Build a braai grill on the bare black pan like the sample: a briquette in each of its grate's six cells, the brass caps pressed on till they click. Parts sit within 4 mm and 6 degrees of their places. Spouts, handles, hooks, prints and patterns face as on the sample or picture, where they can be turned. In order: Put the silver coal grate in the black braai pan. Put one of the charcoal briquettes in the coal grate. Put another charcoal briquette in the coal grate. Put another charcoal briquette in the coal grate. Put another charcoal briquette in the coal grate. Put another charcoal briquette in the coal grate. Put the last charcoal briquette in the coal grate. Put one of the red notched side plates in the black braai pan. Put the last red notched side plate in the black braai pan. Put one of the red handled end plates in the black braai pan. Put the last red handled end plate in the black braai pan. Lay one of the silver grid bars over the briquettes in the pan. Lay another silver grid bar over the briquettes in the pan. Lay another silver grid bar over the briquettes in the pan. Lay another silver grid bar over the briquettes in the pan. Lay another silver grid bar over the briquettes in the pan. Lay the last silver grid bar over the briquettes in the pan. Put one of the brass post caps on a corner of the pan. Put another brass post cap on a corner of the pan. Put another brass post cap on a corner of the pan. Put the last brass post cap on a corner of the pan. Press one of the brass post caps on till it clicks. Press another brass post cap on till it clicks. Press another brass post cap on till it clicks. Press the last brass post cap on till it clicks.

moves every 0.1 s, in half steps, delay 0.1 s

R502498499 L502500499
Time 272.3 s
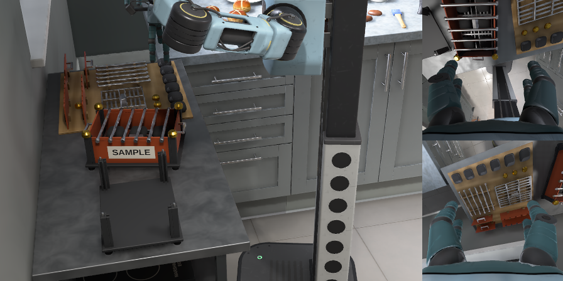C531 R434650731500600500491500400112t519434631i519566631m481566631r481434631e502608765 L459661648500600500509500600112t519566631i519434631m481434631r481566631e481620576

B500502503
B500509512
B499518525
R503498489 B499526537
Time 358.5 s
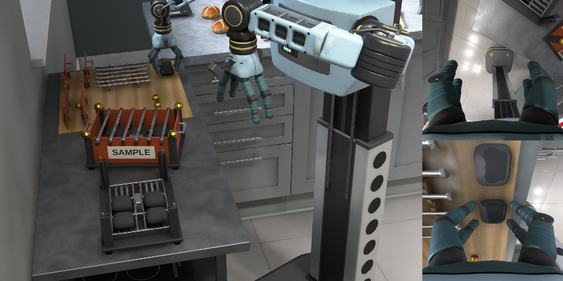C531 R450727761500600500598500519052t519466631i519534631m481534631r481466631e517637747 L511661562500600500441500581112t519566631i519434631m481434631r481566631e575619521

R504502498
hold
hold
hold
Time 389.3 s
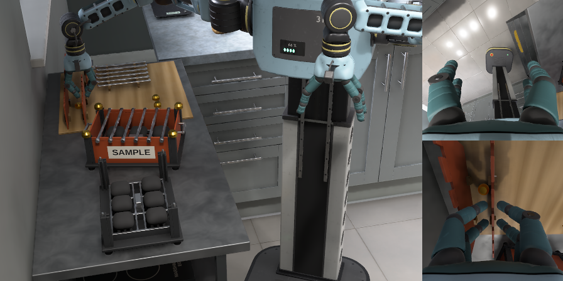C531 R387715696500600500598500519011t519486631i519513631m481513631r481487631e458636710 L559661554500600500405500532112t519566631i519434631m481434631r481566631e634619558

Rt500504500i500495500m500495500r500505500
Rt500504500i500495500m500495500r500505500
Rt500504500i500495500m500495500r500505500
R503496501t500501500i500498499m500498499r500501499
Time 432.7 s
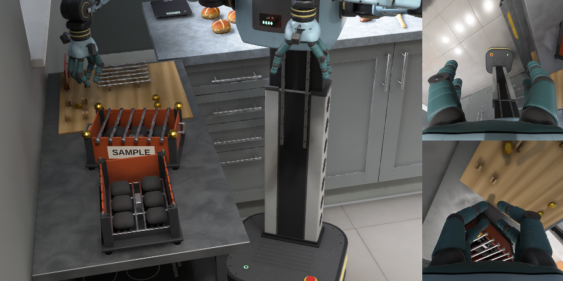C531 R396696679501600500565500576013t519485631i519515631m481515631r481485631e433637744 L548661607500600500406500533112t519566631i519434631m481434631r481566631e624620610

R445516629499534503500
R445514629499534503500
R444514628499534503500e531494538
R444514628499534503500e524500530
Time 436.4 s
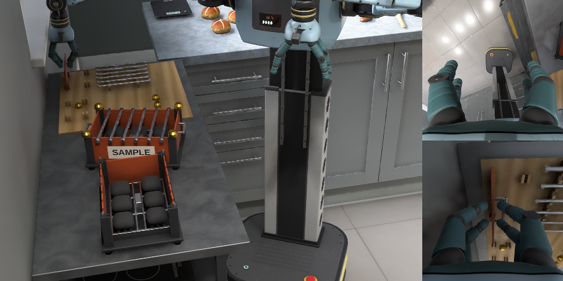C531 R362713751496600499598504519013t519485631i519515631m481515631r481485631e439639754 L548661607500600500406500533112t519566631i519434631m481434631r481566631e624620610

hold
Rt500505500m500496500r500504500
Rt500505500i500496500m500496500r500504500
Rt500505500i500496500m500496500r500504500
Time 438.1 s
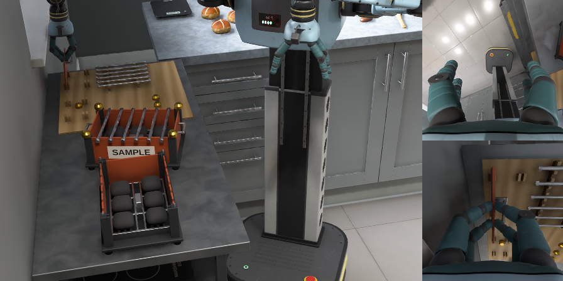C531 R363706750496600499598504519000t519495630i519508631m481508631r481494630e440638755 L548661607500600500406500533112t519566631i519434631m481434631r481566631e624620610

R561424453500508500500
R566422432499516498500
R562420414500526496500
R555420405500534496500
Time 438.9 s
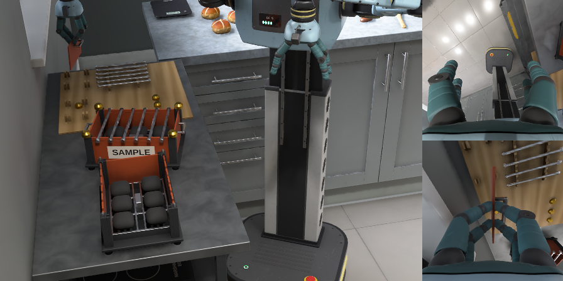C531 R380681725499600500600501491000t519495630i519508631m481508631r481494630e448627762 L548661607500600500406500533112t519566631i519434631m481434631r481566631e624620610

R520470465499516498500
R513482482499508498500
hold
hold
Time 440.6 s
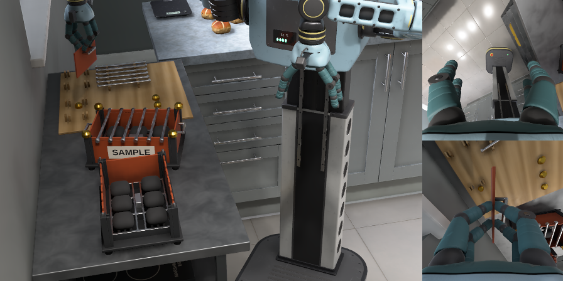C531 R394677698500600500597500475000t519495630i519508631m481508631r481494630e462627734 L548661568500600500409500542112t519566631i519434631m481434631r481566631e624620568

B548534480
B543531482
B537526484
B529520488
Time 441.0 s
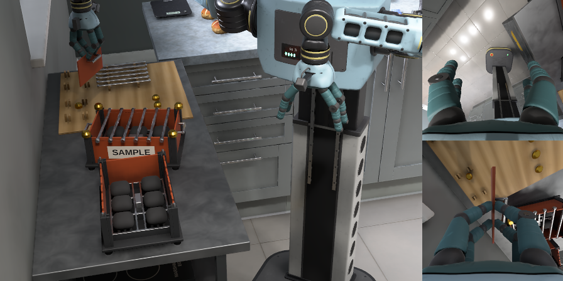C531 R400677682500600500595500469000t519495630i519508631m481508631r481494630e470627715 L547662544500600500412500547112t519566631i519434631m481434631r481566631e622620539

B520514492
B510508496
hold
hold
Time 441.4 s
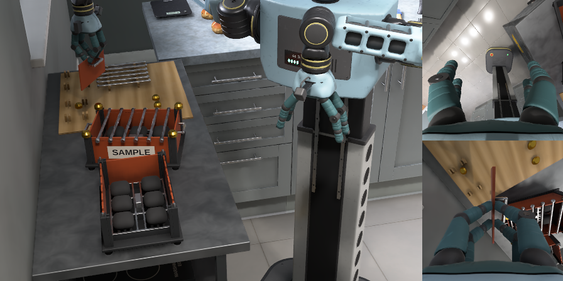C531 R402677677500600500594500467000t519495630i519508631m481508631r481494630e474627706 L546662535500600500413500549112t519566631i519434631m481434631r481566631e621620527

hold
R503496496
hold
hold
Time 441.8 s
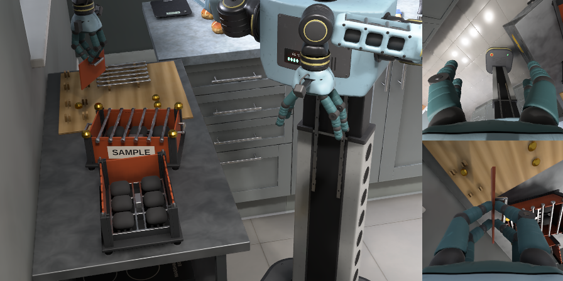C531 R402677678500600500594500467000t519495630i519508631m481508631r481494630e473627706 L546661537500600500413500549112t519566631i519434631m481434631r481566631e621620527

hold
hold
hold
Rt500521488i500465474m500466474
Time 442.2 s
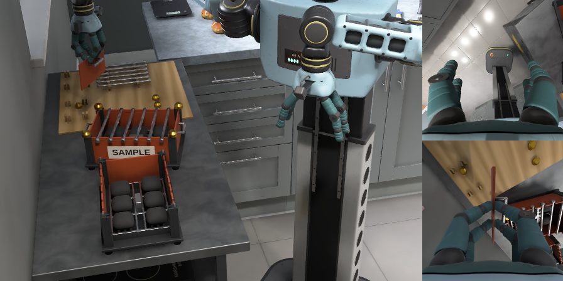C531 R402677678500600500594500467000t519495630i519508631m481508631r481494630e473627706 L546661536500600500413500549112t519566631i519434631m481434631r481566631e621620527

hold
hold
R505496497
R511496483500504500500
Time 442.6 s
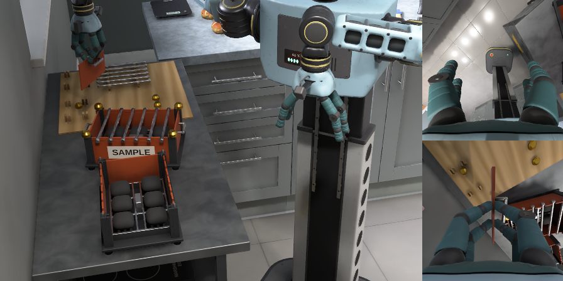C531 R402677677500600500594500467000t519495630i519508631m481508631r481494630e473627706 L546661536500600500413500549112t519566631i519434631m481434631r481566631e621620527

R516496460500508500500
R526498428500514500500
R536498399500520500500
R542500380498524501500
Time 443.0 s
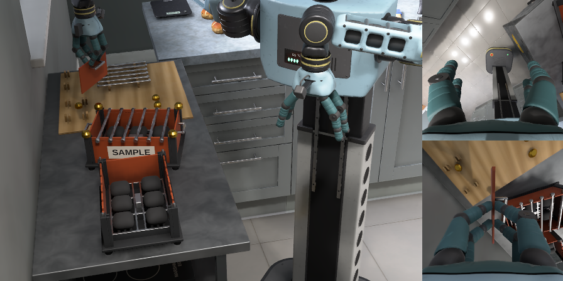C531 R405678667500600500592500461000t519495630i519508631m481508631r481494630e472626705 L546661537500600500413500549112t519566631i519434631m481434631r481566631e621620527

R546500371498526501500
R546500366498528501500e457514468
R546500366499528498500e449520461
R546502366499528498500e441526451
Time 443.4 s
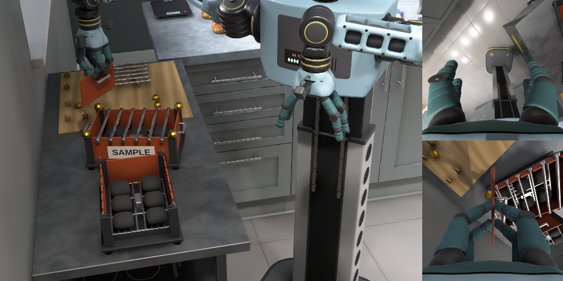C531 R412678646500600501585501447000t519495630i519508631m481508631r481494630e466628700 L546661536500600500413500549112t519566631i519434631m481434631r481566631e621620527

R548500365497526499500
R548500365498526501500
R548500365498526501500
R548500365497528499500
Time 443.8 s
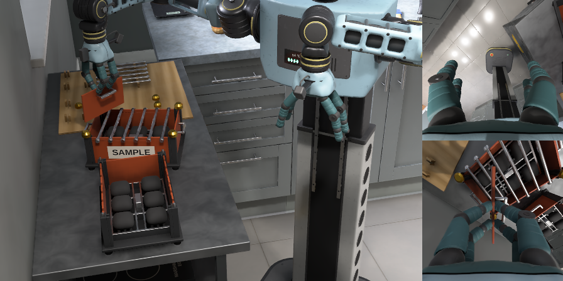C531 R418679626500600500577500436000t519495630i519508631m481508631r481494630e458631693 L546661536500600500413500549112t519566631i519434631m481434631r481566631e621620527

R546502366497528499500
R546502366497528499500
R546502366497528499500
R548500365498528501500
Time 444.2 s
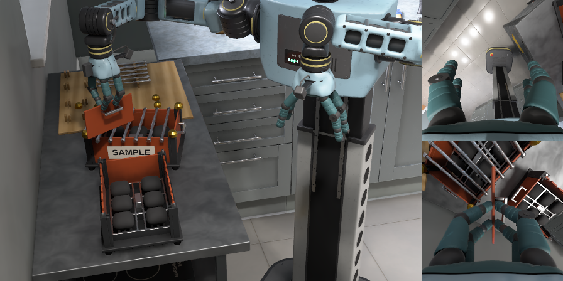C531 R426680601501600500564500423000t519495630i519508631m481508631r481494630e446641673 L546661536500600500413500549112t519566631i519434631m481434631r481566631e621620527

R549500367498526501500
R549500367498526501500e484532367
R549500367498526501500
R549500367498528501500
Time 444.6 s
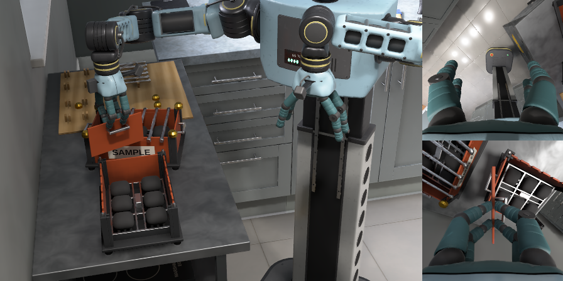C531 R434681578501600500551500414000t519495631i519508631m481508631r481494630e442648651 L546661536500600500413500549112t519566631i519434631m481434631r481566631e621620527

R547500368498528501500
R546500366498528501500
R546500366498526501500
R547500368498526501500
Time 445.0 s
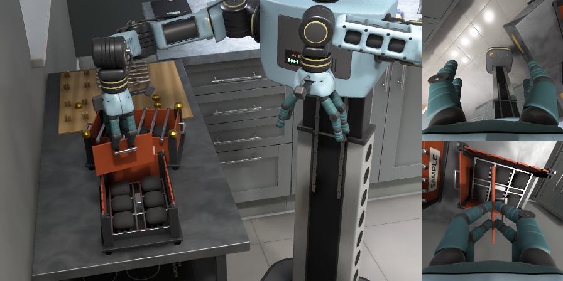C531 R440682558501600500538500408000t519495630i519508631m481508631r481494630e445649634 L546661536500600500413500549112t519566631i519434631m481434631r481566631e621620527

R548500370498526501500
R544500379496524502500
R538502391496522502500
R529506420496518502500
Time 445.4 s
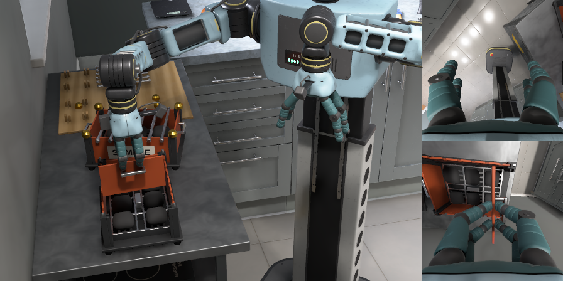C531 R448682534501600500523500403000t519495630i519508631m481508631r481494630e456647608 L546661536500600500413500549112t519566631i519434631m481434631r481566631e621620527

R518512448
R508508476
R503504492498502501500
Rt500520489i500465473r500532476
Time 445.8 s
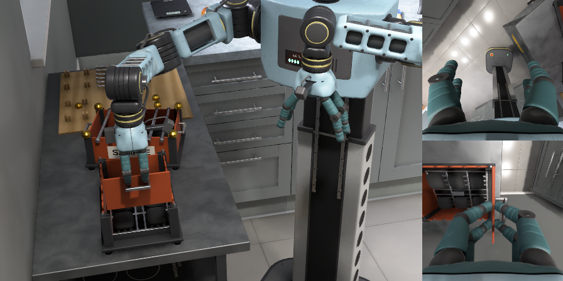C531 R450684527501600499518499402000t519495631i519508631m481508631r481494630e461645602 L546661536500600500413500549112t519566631i519434631m481434631r481566631e621620527

hold
hold
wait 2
R501496506
R499496507
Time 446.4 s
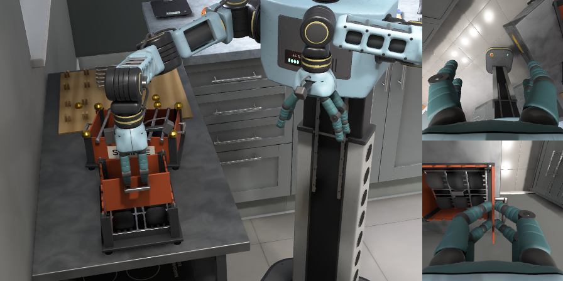C531 R450685527501600499518499402000t519494631i519508630m481508631r481494630e462645602 L546661536500600500413500549112t519566631i519434631m481434631r481566631e621620527

hold
hold
hold
R501502506498500501500
R500508509
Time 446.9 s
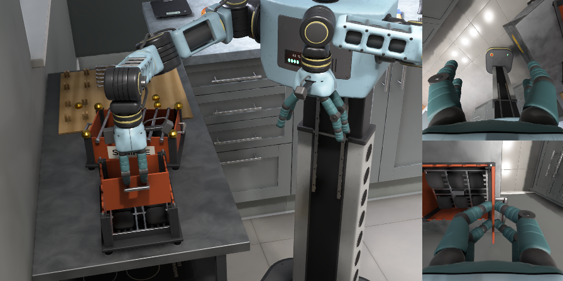C531 R450685527501600499518499402000t519494631i519508630m481508631r481494630e461646603 L546661536500600500413500549112t519566631i519434631m481434631r481566631e621620527

R499512512496500500500
R498514510
R502514508
R501514506497500499500
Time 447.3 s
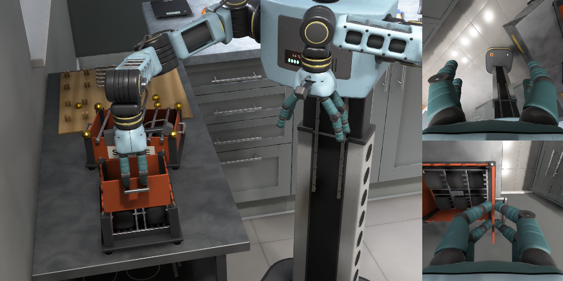C531 R450687528500600497518497402000t519494631i519508630m481508631r481494630e460647605 L546661536500600500413500549112t519566631i519434631m481434631r481566631e621620527

R502512504
R504510503
R504506503
hold
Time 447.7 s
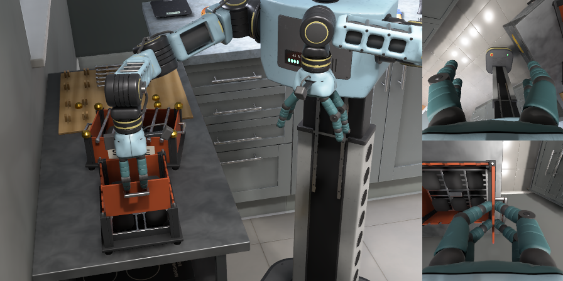C531 R449690528501600496518496402000t519494631i519508630m481508631r481494630e459649606 L546661536500600500413500549112t519566631i519434631m481434631r481566631e621620527

R502498504
hold
hold
R502512504
R502528504
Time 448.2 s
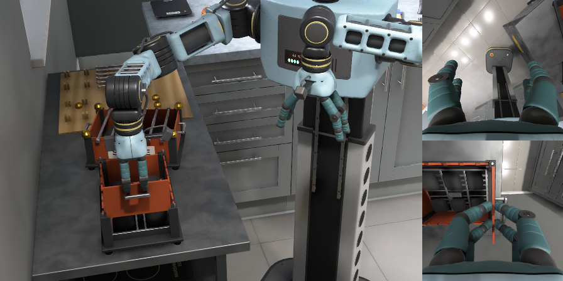C531 R449690528501600496518496402000t519494631i519508630m481508631r481494630e459650606 L546661536500600500413500549112t519566631i519434631m481434631r481566631e621620527

R502542504
R502550504
R502556504
R502556504
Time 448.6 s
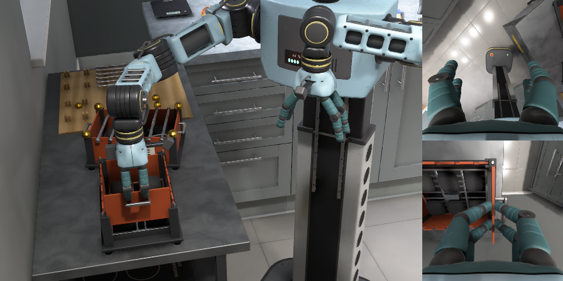C531 R449697528501600497518496402000t519494631i519508630m481508631r481494630e459652606 L546661536500600500413500549112t519566631i519434631m481434631r481566631e621620527

R502552504
R502544504
R503534505
R503524505
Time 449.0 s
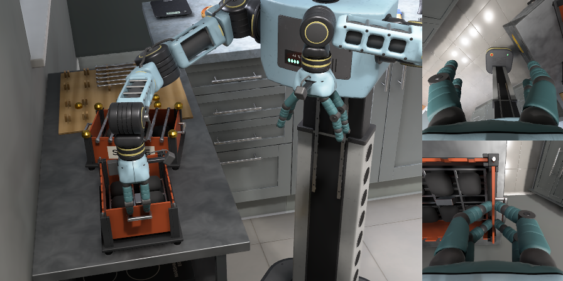C531 R449706528501600496518496402000t519494631i519508630m481508631r481494630e460656607 L546661536500600500413500549112t519566631i519434631m481434631r481566631e621620527

R503512505
R502504504
hold
hold
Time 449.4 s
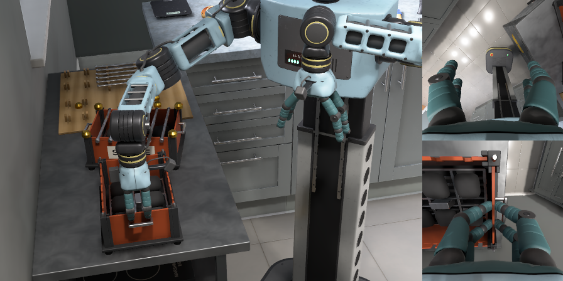C531 R450710528501600496518496402000t519494631i519508630m481508631r481494630e460657607 L546661536500600500413500549112t519566631i519434631m481434631r481566631e621620527

hold
R502498504t500515493i500472482m500472482r500526483
Rt500505498i500490495m500490495r500509495
Rt500499500i500501500m500501500r500499500
Rt500497500i500503500m500503500r500497500
Rt500495500i500505500m500505500r500495500
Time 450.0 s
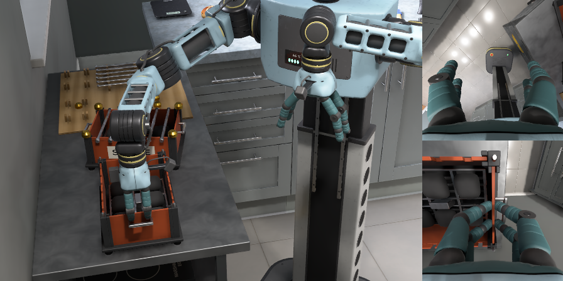C531 R450710528501600496518496402001t519493631i519510631m481510631r481493631e460657607 L546661536500600500413500549112t519566631i519434631m481434631r481566631e621620527

Rt500491500i500507500m500507500r500492500
Rt500493500
Rt500496500i500502500m500502500r500496500
R502496504
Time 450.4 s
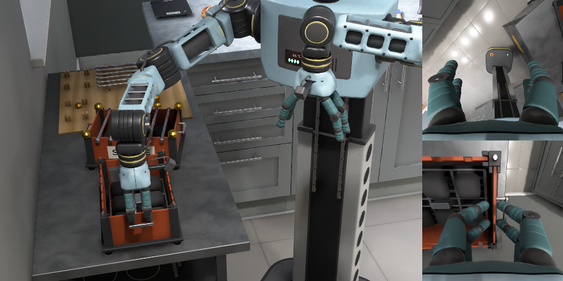C531 R450710529501600496518496402015t519485631i519516631m481516631r481486631e460657607 L546661536500600500413500549112t519566631i519434631m481434631r481566631e621620527

R502486504
R502472504
R501466502
R501466502
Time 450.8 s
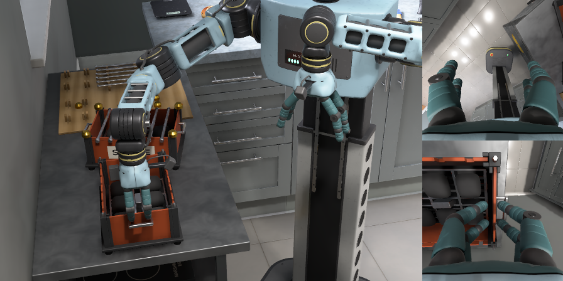C531 R450707529501600496518496402015t519485631i519516631m481515631r481485631e460656607 L546661536500600500413500549112t519566631i519434631m481434631r481566631e621620527

R501476502
hold
hold
R502498504
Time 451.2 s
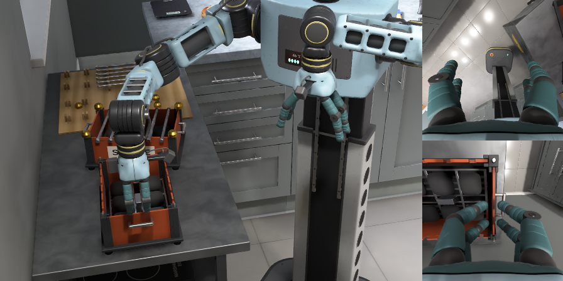C531 R450704528501600496518496402015t519485631i519516631m481515631r481485631e459655607 L546661536500600500413500549112t519566631i519434631m481434631r481566631e621620527

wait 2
Rt500498501i500502501m500502501r500497501
Rt500485504i500514504m500515504r500485504
Rt500470504i500533504m500533504r500467504
Rt500459500i500544500m500542500r500459501
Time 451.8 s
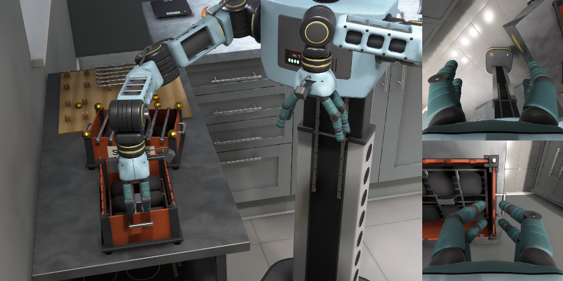C531 R450704529501600496518496402029t519477634i519522633m481522633r481478633e459655607 L546661536500600500413500549112t519566631i519434631m481434631r481566631e621620527

Rt500463496i500539497m500539497r500461497
hold
Rm500513497
hold
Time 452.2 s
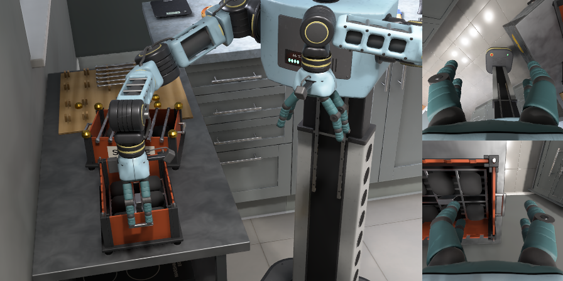C531 R450704529501600496518496402111t519436632i519563632m481563632r481437632e459655607 L546661536500600500413500549112t519566631i519434631m481434631r481566631e621620527

Ri500502499
R502488504t500512500i500489499m500489499r500511499
R503472505r500511500
R499460516500494500500t500511500i500489500r500511500
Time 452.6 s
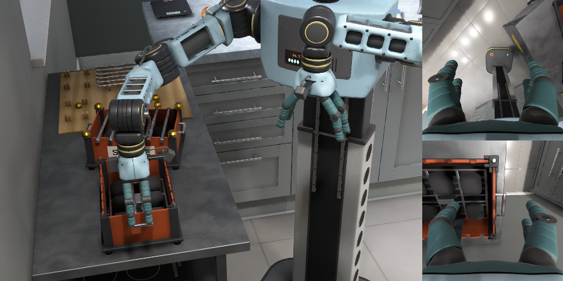C531 R450703529501600496518496402104t519440632i519561632m481561632r481439632e459655607 L546661536500600500413500549112t519566631i519434631m481434631r481566631e621620527

R497462533500486500500t500511499i500489499m500490499r500511499
R492474558500476500500t500511497i500489499m500488499r500511499
R489486584497466499500t500512492i500489495m500488495r500511495
R487492601497458499500t500516484i500487488m500487488r500512488
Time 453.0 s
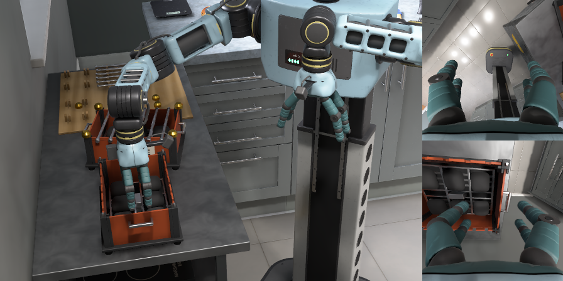C531 R449698534501600496527496404076t519455630i519547631m481548631r481453631e456654611 L546661536500600500413500549112t519566631i519434631m481434631r481566631e621620527

R484496614499454498500t500515484i500483483m500483483r500517483
R486496617499452498500t500512487i500485485m500485485r500515485
R486496617501452497500t500509492i500489488m500489488r500511488
R486496617501452497500t500508495i500492492m500491492r500508492
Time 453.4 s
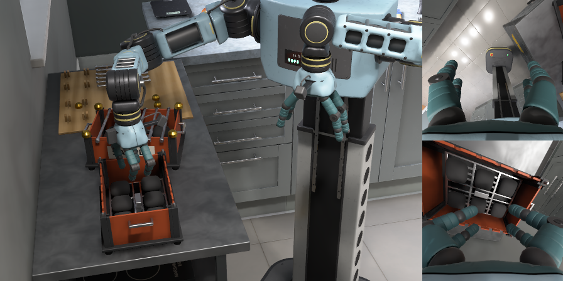C531 R446697552502600494550494414041t519472612i519530615m481530615r481470615e447656629 L546661536500600500413500549112t519566631i519434631m481434631r481566631e621620527

R486496617501452497500t500510498i500492496m500492496r500508496
R484496618501452497500i500491498m500491498r500509498
R484496618500452496500i500490499m500494499r500509499
R486496617500450496500t500504500i500494499m500494499r500506499
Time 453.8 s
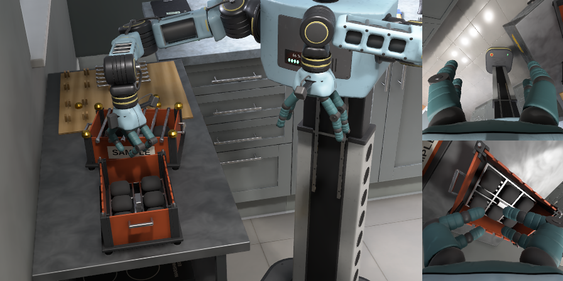C531 R443696574505600495574493433020t519483609i519519609m481519609r481481610e443652653 L546661536500600500413500549112t519566631i519434631m481434631r481566631e621620527

R485496616501450497500t500501499i500499499m500499499r500501499
R485496616501450497500t500504498i500496497m500495497r500505497
R485496616501452497500t500501500i500498500m500497500r500502500
R485494616500452496500t500503499i500495498m500496498r500505498
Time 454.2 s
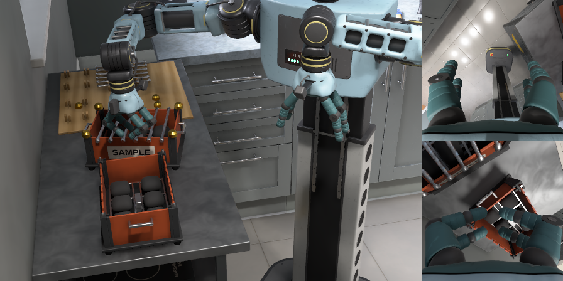C531 R440696593508600496590491457012t519486608i519515608m481515608r481485608e446644671 L546661536500600500413500549112t519566631i519434631m481434631r481566631e621620527

R486494617500452496500t500505497i500492496m500492496r500508496
R486494617501450497500t500499501i500500501m500500501r500500501
R487494615501450497500
R487496615501452497500
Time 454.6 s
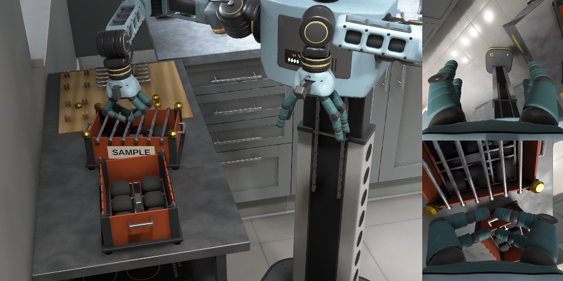C531 R437695612510599498598490484009t519487608i519512607m481512607r481488608e453633686 L546661536500600500413500549112t519566631i519434631m481434631r481566631e621620527

R487496615501452497500t500499501e557452563
R487496615501452497500
R487496615503452496500
R487496615503452496500
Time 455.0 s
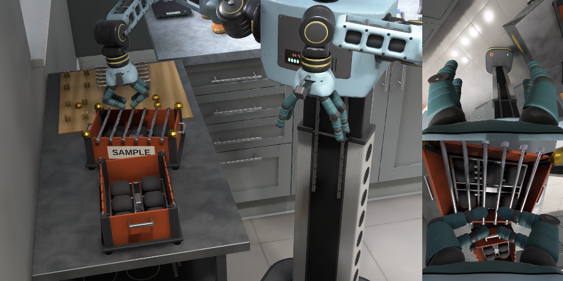C531 R435695629512599500599488508012t519486609i519514609m481514609r481486609e461627695 L546661536500600500413500549112t519566631i519434631m481434631r481566631e621620527

R487496615503452496500
R487496615503452496500
R487496615502450499500e552484532
R487498615502450499500e551488530
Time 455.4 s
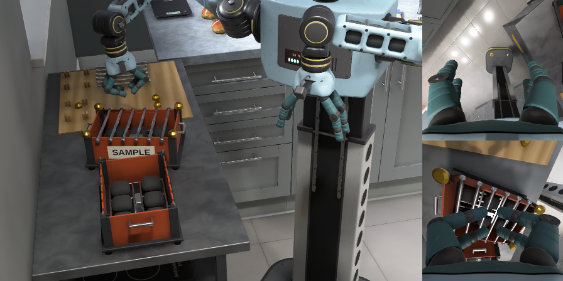C531 R431695650513599505592486537012t519486609i519514609m481514609r481486609e473620703 L546661536500600500413500549112t519566631i519434631m481434631r481566631e621620527

R487498615504450498500e550490528
R487500615504452498500
R489500614504452498500
R488502612504452498500
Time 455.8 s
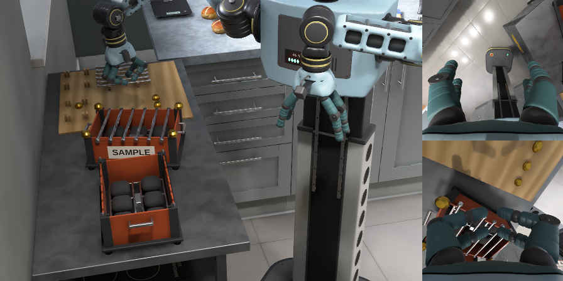C531 R429695667512599509580485559012t519486609i519514609m481514609r481486609e479619707 L546661536500600500413500549112t519566631i519434631m481434631r481566631e621620527

R488506612504452498500
R487512610504452498500
R487518610504450498500e525510514
R488524609504450498500
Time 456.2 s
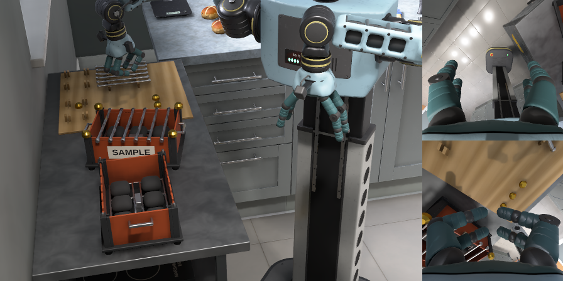C531 R426696685510599513560483578012t519486609i519514609m481514609r481486609e486618710 L546661536500600500413500549112t519566631i519434631m481434631r481566631e621620527

R488530609504450500500
R489536607504452500500
R489538607504452500500
R488540605504452500500
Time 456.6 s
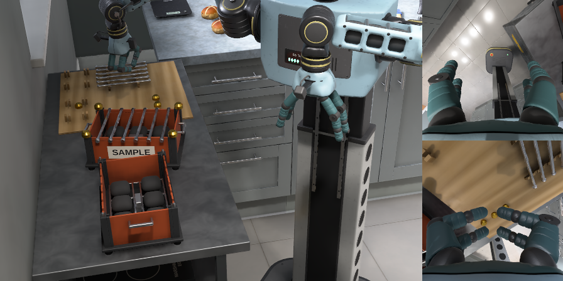C531 R423703706507598517533482593012t519486609i519514609m481514609r481486609e489621712 L546661536500600500413500549112t519566631i519434631m481434631r481566631e620620527

R488540605504450500500e507526510
R488540605504450500500
R488542605503450501500
R489540602504454503500
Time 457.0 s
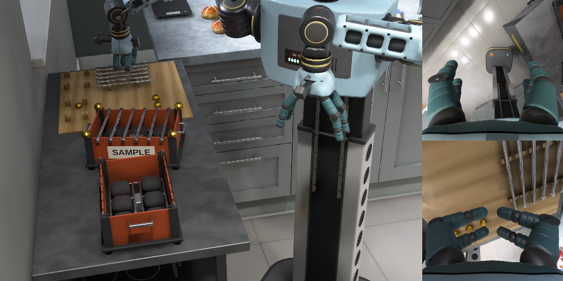C531 R421709721503598520509480598012t519486609i519514609m481514609r481486609e490624713 L546661536500600500413500549112t519566631i519434631m481434631r481566631e621620527

R490538595504456503500
R490534577504464503500
R493534553503474501500
R495528530
